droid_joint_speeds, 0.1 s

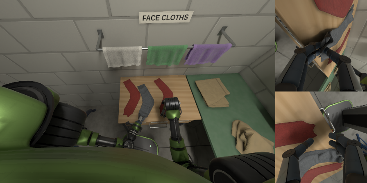R joints -20 -11 124 -15 -87 -151, 386 -127 883, -17 3 -98, -96 20 17, 40, tips 0 -29 145, 12 28 146, -12 28 146. L joints -85 -33 107 -94 -74 -73, 304 38 830, 75 -15 -65, 64 -13 76, 0, tips 0 10 145, 12 -4 147, -12 -3 148. Torso joints 648. Base. Head 14 60. Camera 96 17 1637, 49 12 -87, 24 -97 0

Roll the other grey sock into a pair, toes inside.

[0.00, 0.00, 0.00, 0.00, 0.00, 0.00, 0.68, 0.000, 0.000, 0.000, 0.000, 0.000, 0.000, 0.000, 0.000, 0.000, 0.41, -0.06, 0.39, 0.51, 0.52, -0.51, 1.00, 0.000, 0.000, 0.000, 0.000, 0.000, 0.000, 0.000, 0.000, 0.000, 0.000, 0.000, 0.000, 0.00, 0.00, 0.00]
